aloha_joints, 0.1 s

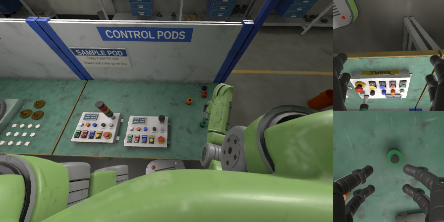R joints 27 -41 81 63 134 129 -53, 378 -349 141, 0 0 -100, -93 36 0, 47, tips 18 -32 147, 18 31 147, -18 32 146, -18 -32 147. L joints 92 -12 56 70 95 -164 -114, 151 573 185, 31 -9 -95, 28 96 0, 126, tips 18 74 147, 18 -74 147, -18 -74 147, -18 74 147. Torso joints 807. Base. Head -10 62. Camera 98 -14 834, 46 -8 -88, -18 -98 0
[1.597, -0.214, 0.976, 1.225, 1.657, -2.861, -1.994, 1.00, 0.018, 0.074, 0.147, 0.018, -0.074, 0.147, -0.018, -0.074, 0.147, -0.018, 0.074, 0.147, 0.470, -0.715, 1.418, 1.093, 2.331, 2.258, -0.917, 0.37, 0.018, -0.032, 0.147, 0.018, 0.031, 0.147, -0.018, 0.032, 0.146, -0.018, -0.032, 0.147, 0.807, 0.000, 0.000, 0.000, -0.176, 1.082]

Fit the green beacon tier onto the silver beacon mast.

[1.578, -0.222, 0.977, 1.238, 1.646, -2.855, -1.982, 1.00, 0.018, 0.074, 0.147, 0.018, -0.074, 0.147, -0.018, -0.074, 0.147, -0.018, 0.074, 0.147, 0.466, -0.676, 1.405, 1.060, 2.332, 2.255, -0.912, 0.38, 0.019, -0.032, 0.147, 0.018, 0.032, 0.146, -0.018, 0.032, 0.145, -0.018, -0.033, 0.147, 0.807, -0.014, 0.009, -0.035, -0.175, 1.082]
